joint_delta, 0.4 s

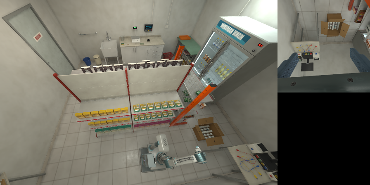R joints -26 -13 -14 52 -5 104 1, 348 18 667, 59 8 -81, -14 99 0, 110. Torso joints 466. Base. Camera -323 49 1804, 7 57 -82, 100 -10 2

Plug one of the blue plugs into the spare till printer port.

B629500497
